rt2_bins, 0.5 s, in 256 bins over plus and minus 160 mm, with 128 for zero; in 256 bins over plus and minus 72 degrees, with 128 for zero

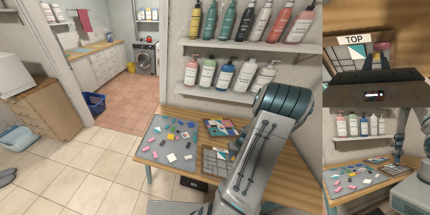R 423 -267 49, 1 0 -100, -24 -97 0, 22. Base. Camera 9 154 749, 78 4 -62, 5 -100 0

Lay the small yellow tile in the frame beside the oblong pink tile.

0 125 124 125 128 128 128 210 128 128 128
